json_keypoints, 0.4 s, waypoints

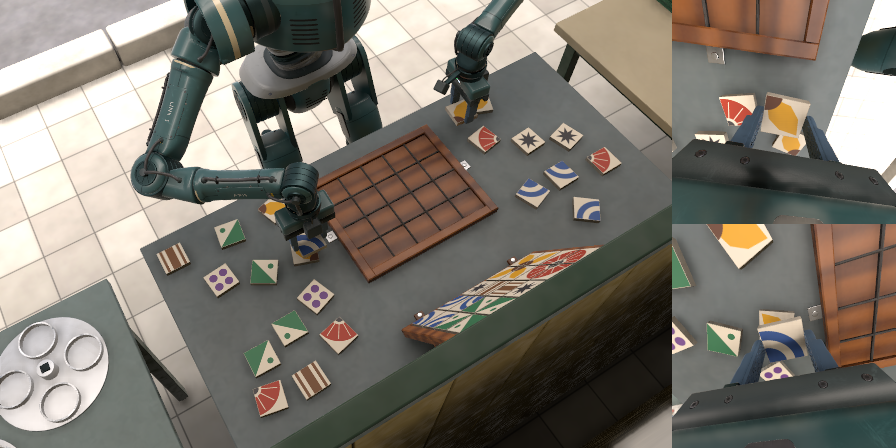R 414 -237 65, 1 0 -100, 5 100 0, 55. L 299 246 62, 1 1 -100, -99 11 0, 55. Base. Camera 1005 -477 1220, -44 23 -87, 51 86 -3
{"right": {"points": [412.9, -237.3, 185.2, 411.7, -274.7, 65.2, 415.3, -199.6, 65.3]}, "left": {"points": [298.2, 244.4, 181.7, 261.5, 249.7, 61.5, 336.3, 241.5, 61.9]}, "base": [0.0, 0.0, 0.000]}

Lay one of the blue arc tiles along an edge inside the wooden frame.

{"right": {"points": [381.1, -144.2, 181.0, 381.6, -176.6, 60.7, 382.2, -109.6, 61.3]}, "left": {"points": [311.1, 146.9, 177.6, 279.1, 148.5, 57.2, 346.0, 146.0, 58.1]}, "base": [-0.2, -0.1, 0.000]}
